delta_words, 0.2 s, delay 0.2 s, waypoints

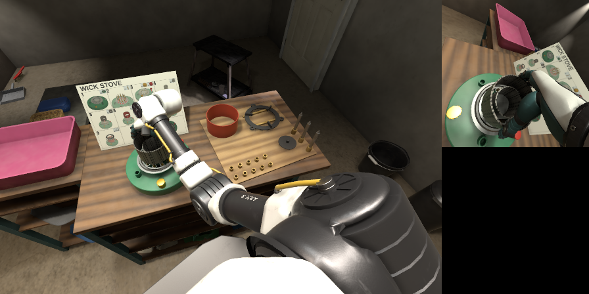R -264 585 489, -1 100 -1, -95 0 31, 96, tips 16 -24 117, 21 114 120, 4 112 122, -12 108 121, -28 105 102. Base. Head -39 52. Camera 775, 0 79 62, 100 0 0

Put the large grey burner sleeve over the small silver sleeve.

R left 2 down 9 away 1 tipaway 1t497509503i499487505m501491502r501497501l500500500 B500500500 E500500
